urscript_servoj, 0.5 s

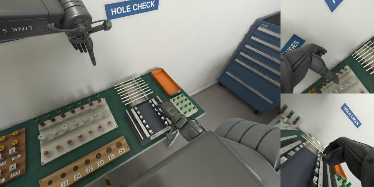R joints -44 23 8 131 -8 -18 31, 363 -282 918, 57 1 -82, 82 1 57, 7, tips 13 30 103, 19 49 105, 5 50 104, -8 34 55, -18 33 50. L joints 120 5 -110 84 -95 69 -99, 562 -64 1198, 0 0 -100, -100 0 0, 81, tips 13 10 103, 18 -89 104, 3 -90 105, -11 -90 102, -24 -88 86. Torso joints 813. Base. Head -29 52. Camera 118 -37 1477, 54 -30 -78, -48 -88 0
servoj([-0.7719, 0.4070, 0.1336, 2.2942, -0.1327, -0.3079, 0.5492]) # right
rq_move(233) # right
set_thumb([0.013, 0.030, 0.103]) # right
set_index([0.019, 0.049, 0.105]) # right
set_middle([0.005, 0.050, 0.104]) # right
set_ring([-0.008, 0.034, 0.055]) # right
set_little([-0.018, 0.033, 0.050]) # right
servoj([2.0960, 0.0929, -1.9230, 1.4682, -1.6592, 1.1999, -1.7290]) # left
rq_move(0) # left
set_thumb([0.013, 0.010, 0.103]) # left
set_index([0.018, -0.089, 0.104]) # left
set_middle([0.003, -0.090, 0.105]) # left
set_ring([-0.011, -0.090, 0.102]) # left
set_little([-0.024, -0.088, 0.086]) # left
set_torso([0.813])
set_base([0.000, 0.000, 0.0000])
set_head([-0.4985, 0.9009])

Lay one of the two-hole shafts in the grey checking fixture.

servoj([-0.7732, 0.3997, 0.1326, 2.2920, -0.1362, -0.2991, 0.5477]) # right
rq_move(216) # right
set_thumb([0.012, 0.027, 0.104]) # right
set_index([0.019, 0.052, 0.106]) # right
set_middle([0.005, 0.052, 0.105]) # right
set_ring([-0.008, 0.033, 0.056]) # right
